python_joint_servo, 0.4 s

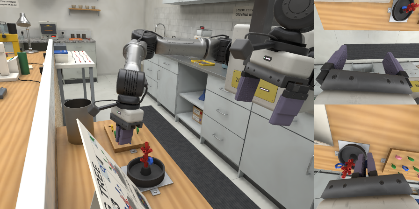R joints 95 13 -105 84 -91 71 53, 578 4 962, 15 6 -99, 31 -95 -1, 8. L joints 101 68 -74 129 -76 100 54, 388 296 1159, 16 -6 -99, -16 -99 4, 94. Torso joints 322. Camera 728 566 1306, -39 -85 -37, -92 40 4
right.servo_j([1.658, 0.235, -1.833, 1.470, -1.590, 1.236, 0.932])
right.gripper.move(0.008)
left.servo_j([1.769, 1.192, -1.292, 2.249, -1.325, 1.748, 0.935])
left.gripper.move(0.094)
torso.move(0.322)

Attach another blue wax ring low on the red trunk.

right.servo_j([1.606, 0.047, -1.811, 1.210, -1.464, 1.351, 1.132])
right.gripper.move(0.006)
left.servo_j([1.769, 1.192, -1.292, 2.249, -1.325, 1.747, 0.936])
